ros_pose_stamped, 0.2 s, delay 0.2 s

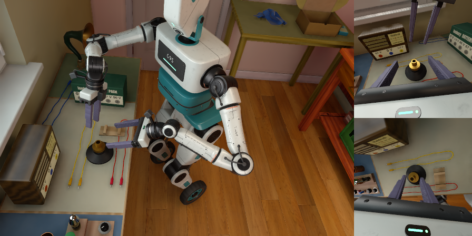R 520 -3 179, 23 14 -96, -78 -57 -27, 46. L 468 89 154, 66 -62 -42, -68 -73 0, 100. Base. Camera 746 787 1081, -45 -51 -73, -82 56 11
right_pose: {position: {x: 0.5197, y: -0.0028, z: 0.1791}, orientation: {x: -0.883, y: 0.449, z: -0.069, w: 0.117}}
right_gripper: {position: 0.0460}
left_pose: {position: {x: 0.4679, y: 0.0894, z: 0.1539}, orientation: {x: 0.785, y: -0.310, z: 0.499, w: 0.198}}
left_gripper: {position: 0.0997}
base: {forward: 0.0000, left: 0.0000, turn_left: 0.000}

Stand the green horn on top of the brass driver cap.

right_pose: {position: {x: 0.5185, y: -0.0187, z: 0.2015}, orientation: {x: -0.910, y: 0.372, z: -0.108, w: 0.151}}
left_pose: {position: {x: 0.4682, y: 0.0889, z: 0.1544}, orientation: {x: 0.784, y: -0.310, z: 0.499, w: 0.199}}
base: {forward: -0.0001, left: 0.0000, turn_left: 0.000}
